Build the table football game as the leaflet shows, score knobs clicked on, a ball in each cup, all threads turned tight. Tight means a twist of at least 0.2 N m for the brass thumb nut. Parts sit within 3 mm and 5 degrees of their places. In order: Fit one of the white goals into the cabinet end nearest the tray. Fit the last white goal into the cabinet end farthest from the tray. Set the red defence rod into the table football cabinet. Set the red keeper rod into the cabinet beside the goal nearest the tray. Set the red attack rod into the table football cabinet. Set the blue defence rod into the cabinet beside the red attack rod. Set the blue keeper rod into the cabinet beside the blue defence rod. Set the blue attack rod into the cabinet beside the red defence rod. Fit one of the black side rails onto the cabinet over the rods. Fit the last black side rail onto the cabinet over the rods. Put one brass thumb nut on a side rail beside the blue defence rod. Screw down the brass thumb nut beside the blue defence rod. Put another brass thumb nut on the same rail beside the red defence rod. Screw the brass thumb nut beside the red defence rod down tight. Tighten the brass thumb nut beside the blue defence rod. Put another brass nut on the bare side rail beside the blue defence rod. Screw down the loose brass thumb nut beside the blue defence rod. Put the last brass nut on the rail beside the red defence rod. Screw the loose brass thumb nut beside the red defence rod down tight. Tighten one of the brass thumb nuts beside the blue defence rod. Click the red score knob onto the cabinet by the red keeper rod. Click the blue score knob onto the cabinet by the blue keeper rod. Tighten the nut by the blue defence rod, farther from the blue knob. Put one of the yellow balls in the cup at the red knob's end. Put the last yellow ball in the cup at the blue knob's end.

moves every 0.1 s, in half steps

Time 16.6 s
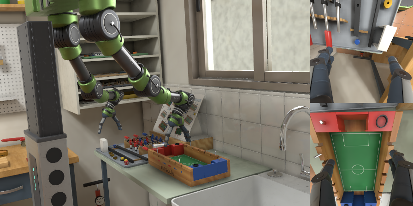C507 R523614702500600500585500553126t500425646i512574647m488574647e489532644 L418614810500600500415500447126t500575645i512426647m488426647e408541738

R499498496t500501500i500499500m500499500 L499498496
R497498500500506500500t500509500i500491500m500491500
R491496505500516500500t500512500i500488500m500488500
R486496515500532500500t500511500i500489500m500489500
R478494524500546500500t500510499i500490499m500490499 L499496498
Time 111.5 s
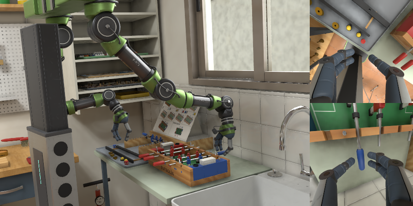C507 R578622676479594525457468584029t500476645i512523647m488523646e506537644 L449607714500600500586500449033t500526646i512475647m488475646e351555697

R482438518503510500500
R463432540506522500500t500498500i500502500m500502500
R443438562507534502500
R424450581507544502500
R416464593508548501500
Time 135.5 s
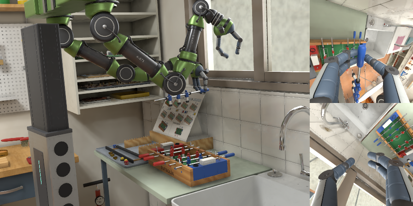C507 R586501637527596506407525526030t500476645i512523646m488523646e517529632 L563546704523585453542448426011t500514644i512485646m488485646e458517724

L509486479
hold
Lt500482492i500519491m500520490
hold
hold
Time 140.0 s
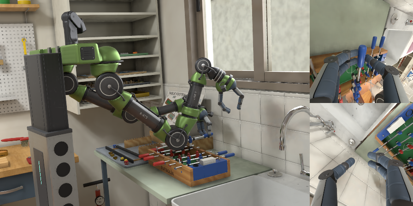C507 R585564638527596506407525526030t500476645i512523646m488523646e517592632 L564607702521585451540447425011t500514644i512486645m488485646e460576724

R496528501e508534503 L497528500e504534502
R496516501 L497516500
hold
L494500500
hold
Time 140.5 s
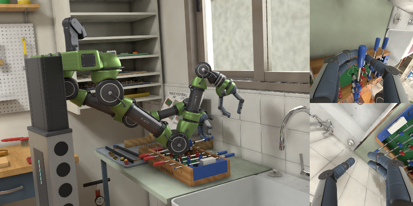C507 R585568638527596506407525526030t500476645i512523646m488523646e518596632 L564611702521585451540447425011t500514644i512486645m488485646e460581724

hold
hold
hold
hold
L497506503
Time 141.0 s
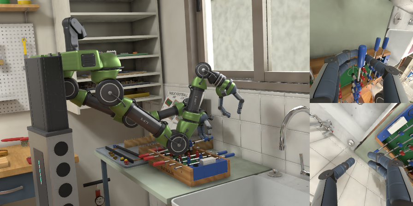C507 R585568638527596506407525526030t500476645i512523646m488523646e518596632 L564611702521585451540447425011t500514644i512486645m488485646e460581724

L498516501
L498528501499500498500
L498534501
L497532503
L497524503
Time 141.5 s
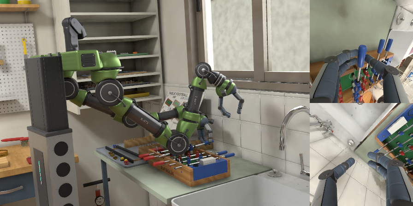C507 R585568638527596506407525526030t500476645i512523646m488523646e518596632 L564617702521585451540447425011t500514644i512486645m488485646e460581724

hold
hold
L496500498
hold
hold
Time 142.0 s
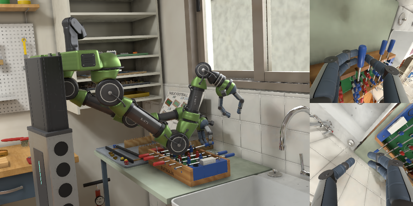C507 R585568638527596506407525526030t500476645i512523646m488523646e518596632 L564619702522585451539447425011t500514644i512486645m488485646e460581724

hold
hold
L496504501493500504500
L496510501484502506500
L497514503
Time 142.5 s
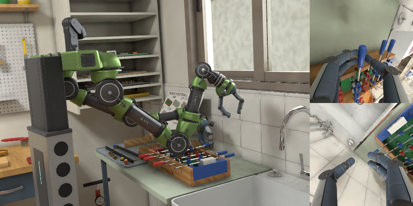C507 R585568638527596506407525526030t500476645i512523646m488523646e518596632 L564620702520583448540445427011t500514645i512486645m488485646e461579725

L497514500
L496514498
L494514500t500481492i500516494
L494512500
L494510500
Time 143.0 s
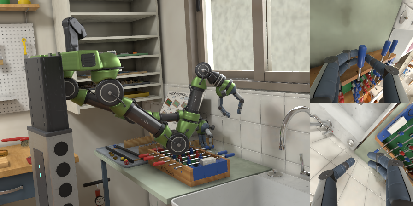C507 R585568638527596506407525526030t500476645i512523646m488523646e518596632 L565624702519581445540443429012t500515645i512486645m488486645e463575726

L494506500
L494504500498500501500
hold
hold
hold
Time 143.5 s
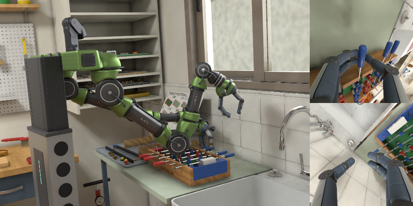C507 R585568638527596506407525526030t500476645i512523646m488523646e518596632 L565625702519581445540442429012t500515645i512486645m488486645e464573726

hold
hold
hold
L492496499
hold
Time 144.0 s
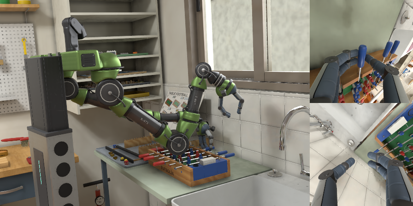C507 R585568638527596506407525526030t500476645i512523646m488523646e518596632 L565625702519581445540442429012t500515645i512486645m488486645e464573726

hold
hold
hold
hold
hold
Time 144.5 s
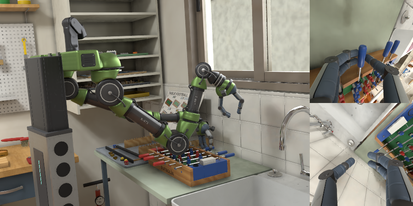C507 R585568638527596506407525526030t500476645i512523646m488523646e518596632 L565625702519581445540442429012t500515645i512486645m488486645e464574726

hold
hold
hold
hold
hold
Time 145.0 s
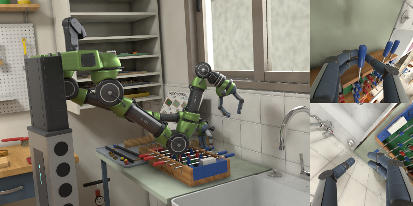C507 R585568638527596506407525526030t500476645i512523646m488523646e518596632 L565625702519581445540442429012t500515645i512486645m488486645e464574726

hold
hold
hold
hold
hold
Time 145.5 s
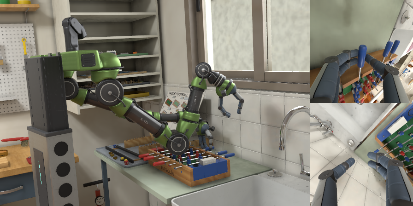C507 R585568638527596506407525526030t500476645i512523646m488523646e518596632 L565625702519581445540442429012t500515645i512486645m488486645e464574726

hold
hold
hold
hold
hold
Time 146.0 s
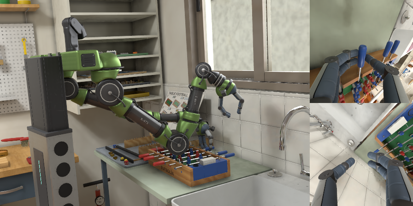C507 R585568638527596506407525526030t500476645i512523646m488523646e518596632 L565625702519581445540442429012t500515645i512486645m488486645e464574726

hold
hold
hold
hold
hold
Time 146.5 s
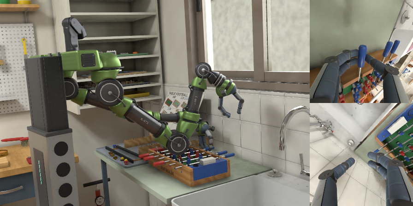C507 R585568638527596506407525526030t500476645i512523646m488523646e518596632 L565625702519581445540442429012t500515645i512486645m488486645e464574726

hold
hold
hold
hold
hold
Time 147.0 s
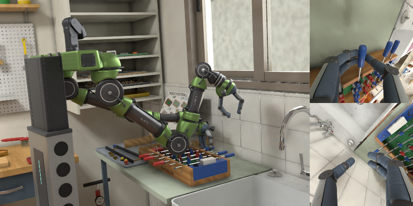C507 R585568638527596506407525526030t500476645i512523646m488523646e517596632 L565625702519581445540442429012t500515645i512486645m488486645e464574726

Lt500483493i500512496m500516493
Lt500494498i500505499m500506498
Lt500501500i500499500m500499500
Lt500502500i500498500m500498500
Lt500503500i500497500m500497500
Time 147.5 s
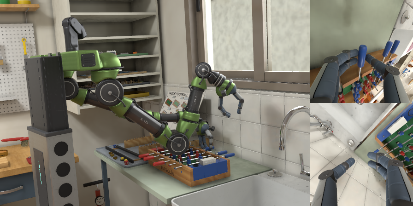C507 R585568638527596506407525526030t500476645i512523646m488523646e517596632 L565625702519581445540442429016t500517645i512485646m488484646e464574726

Lt500503500i500496500m500496500
Lt500506500i500494500m500494500
hold
Li500496501m500497501
hold
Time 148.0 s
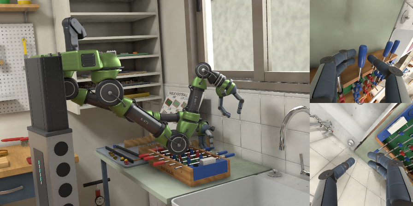C507 R585568638527596506407525526030t500476645i512523646m488523646e517596632 L565625702518581445541442429028t500523645i512479646m488478646e464574726

hold
Li500499500
L494496500
L493492504
L492486506
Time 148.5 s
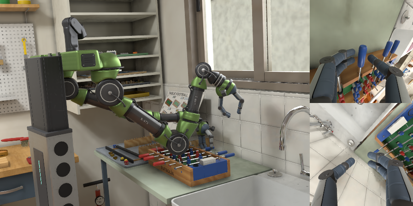C507 R585568638527596506407525526030t500476645i512523646m488523646e517596632 L565625702518581445540442429029t500524645i512477647m488477647e464574726

L492476506
L491466502502500499500
L493446498510498502500
L495426497521498506500t500501500i500499500m500499500
L498402494534496513500
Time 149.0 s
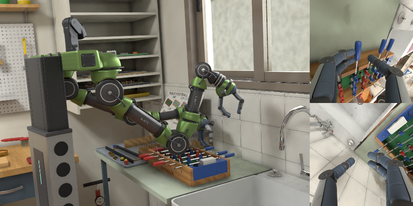C507 R585568638527596506407525526030t500476645i512523646m488523646e518596632 L564617703518584449542446427030t500524645i512477647m488477647e462578725

L498386491546496516500t500501500
L499378490554496520500m500499500
L499378490555496521500
L499390493550496518500
L498404494544498515500
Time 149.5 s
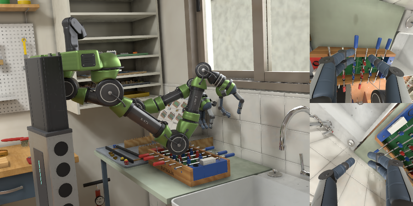C507 R585568638527596506407525526030t500476645i512523646m488523646e517596632 L564593702506598483549482415031t500525645i512476647m488476647e469565717

L496430495533500511500
L495450497523500509500
L496472501
L496486501
hold
